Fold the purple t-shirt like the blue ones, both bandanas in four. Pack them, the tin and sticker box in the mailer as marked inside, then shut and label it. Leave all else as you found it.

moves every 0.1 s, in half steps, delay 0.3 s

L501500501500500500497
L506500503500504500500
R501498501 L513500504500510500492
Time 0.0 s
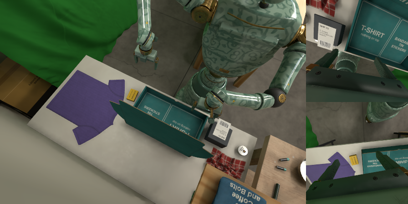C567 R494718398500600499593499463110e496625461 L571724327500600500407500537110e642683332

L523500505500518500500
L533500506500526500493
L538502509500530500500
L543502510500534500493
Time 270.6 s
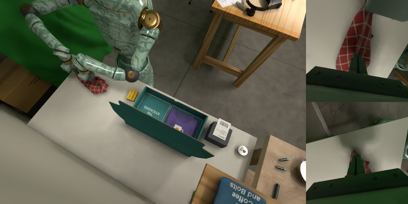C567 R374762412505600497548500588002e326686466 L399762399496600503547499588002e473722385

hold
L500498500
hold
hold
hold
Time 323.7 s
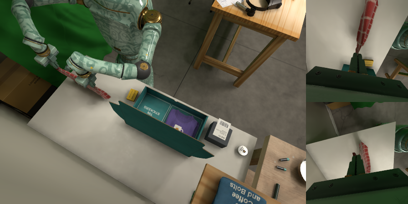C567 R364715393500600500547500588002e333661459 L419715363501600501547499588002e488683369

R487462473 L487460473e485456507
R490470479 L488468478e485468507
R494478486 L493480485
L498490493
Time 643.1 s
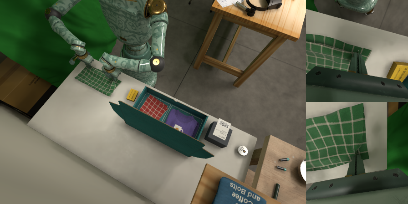C567 R391768429500600500412500547002e344707484 L437768404500600500588500453002e509708394

R499502504501500499507 L504504501500500500507
R496500504500500500505 L506500497500502500505
R496500504 L506498497
R496498504500500500507 L507498498500500500507
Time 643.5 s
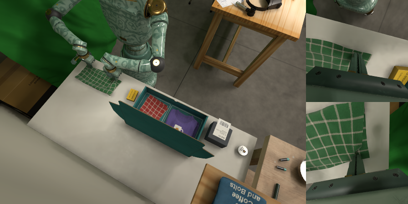C567 R392770431500600500412500547010e344709485 L438770406500600500588500453010e509709394

R494498503 L507498498
R494498503500500500508 L506498497500500500508
R493498504 L506500497
R494498506 L506500497
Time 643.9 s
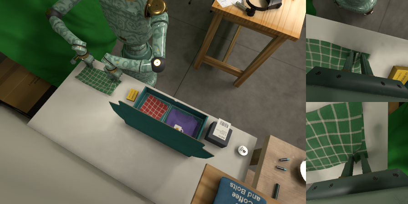C567 R391770431500600500412500547022e343709486 L439771405500600500588500452022e511709394

R497500503 L504498498
hold
hold
hold
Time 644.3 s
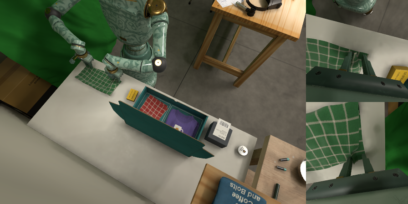C567 R389770432500600500412500547030e342708487 L440771404500600500588500452030e512709394

R499486501 L501488501
R499472501500500500504 L503474500500500500504
R497460503 L503460500
R496454502 L504454501500496500500
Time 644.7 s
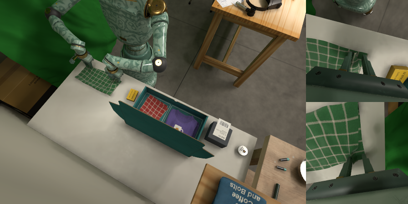C567 R389769432500600500412500547030e342708487 L441769404500600500588500452030e512708394

R497460500499500501500 L504462501500484500500
R497474497 L501474501500470500503
R498482493 L499480501500464500500
R497482489500500500503 L499482501500464500500
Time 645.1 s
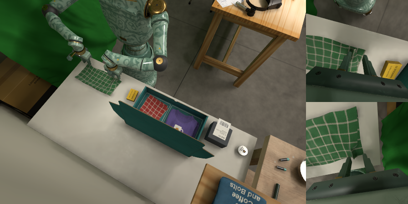C567 R388761432500600500412500547034e341703487 L441762404500600500589500455034e513704393

R495482487 L499482504500464500500
R494482486 L499482504500464500500
R495484485 L497484503500464500500
R495486482 L499486504500464500504
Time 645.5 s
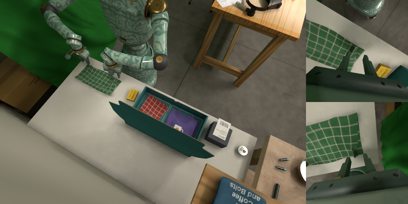C567 R388757430500600500412500547037e340700486 L441757404500600500598500480037e513699392

R494488478 L499486504500464500500
R494488478500500500503 L496486504500464500500
R494488478 L496488504500464500500
R492488476500500500500 L497490506501464501503
